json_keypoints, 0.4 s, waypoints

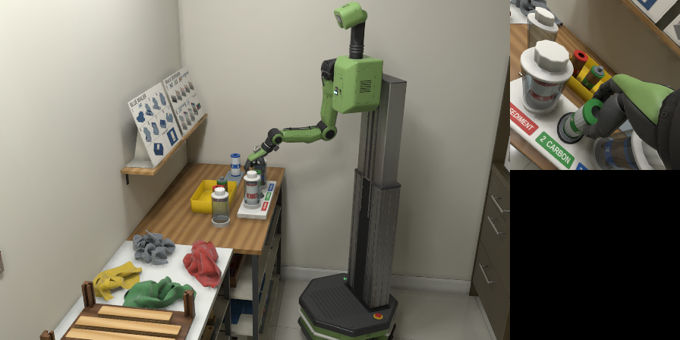R 447 -254 154, 0 0 -100, 96 -28 0, 48, tips 15 13 124, 24 76 125, 6 76 125, -10 43 56. Base. Camera 1221 2078 1141, -29 -88 -37, -95 32 -1
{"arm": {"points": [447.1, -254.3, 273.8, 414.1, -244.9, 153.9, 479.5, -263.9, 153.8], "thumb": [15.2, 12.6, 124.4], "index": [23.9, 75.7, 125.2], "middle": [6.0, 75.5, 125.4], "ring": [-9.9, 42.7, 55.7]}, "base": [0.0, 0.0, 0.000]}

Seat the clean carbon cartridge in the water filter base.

{"arm": {"points": [447.0, -254.4, 263.4, 421.1, -247.2, 143.4, 472.4, -262.0, 143.3], "thumb": [16.3, 35.8, 120.6], "index": [22.7, 65.0, 123.4], "middle": [5.8, 62.7, 122.0], "ring": [-9.9, 42.7, 55.6]}, "base": [-0.1, 0.0, 0.000]}
